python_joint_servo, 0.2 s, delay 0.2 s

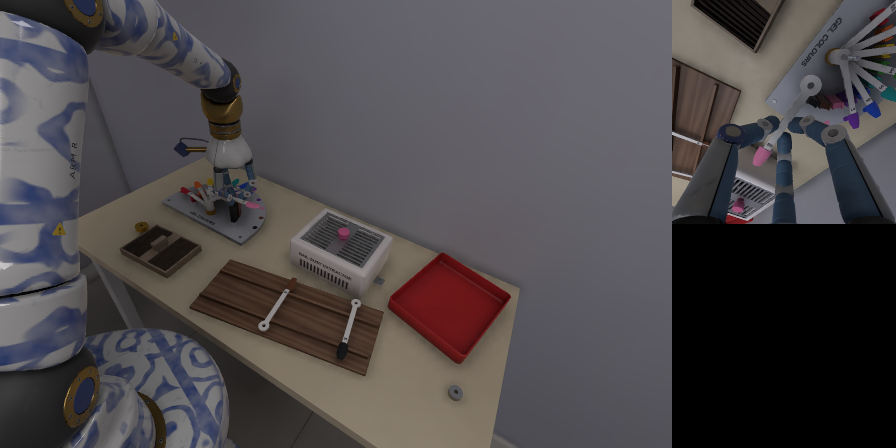R joints -50 33 -14 91 8 58 9, 442 321 870, 0 -1 -100, 91 42 -1, 11, tips 0 -14 148, 11 7 146, -11 7 147. Torso joints 442. Base. Camera 150 -260 1323, 57 52 -64, 72 -69 9
arm.servo_j([-0.873, 0.572, -0.237, 1.587, 0.142, 1.009, 0.162])
arm.gripper.move(0.011)
arm.move_thumb(0.000, -0.014, 0.148)
arm.move_index(0.011, 0.007, 0.146)
arm.move_middle(-0.011, 0.007, 0.147)
torso.move(0.442)
base.move(0.000, 0.000, 0.000)

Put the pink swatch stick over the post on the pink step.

arm.servo_j([-0.816, 0.796, -0.086, 1.187, 0.058, 1.163, -0.267])
arm.gripper.move(0.000)
arm.move_thumb(0.000, -0.009, 0.145)
arm.move_index(0.008, 0.004, 0.145)
arm.move_middle(-0.010, 0.003, 0.145)
